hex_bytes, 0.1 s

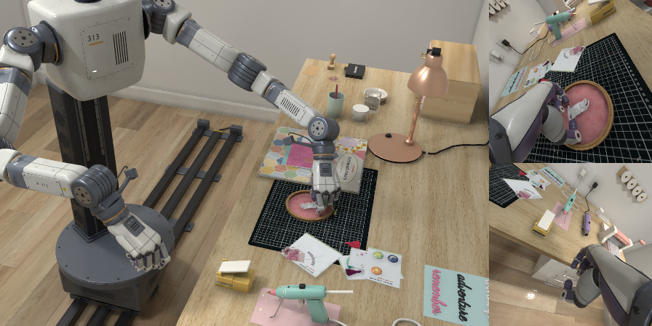R -193 888 864, 0 100 0, 90 0 -44, 14, tips 17 26 107, 17 68 108, 6 43 74, -10 40 66, -21 39 59. L 231 986 1202, -4 100 0, -9 0 100, 23, tips 16 -21 107, 16 -73 108, 6 -43 72, -10 -41 63, -22 -40 57. Base. Camera 990, 2 57 82, 100 -3 0

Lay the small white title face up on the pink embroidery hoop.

800800800800800800DAC8008008008008008008008008008008008008008008008038017B4800800800C2A800800800800800800800800800800800800800800800800800800
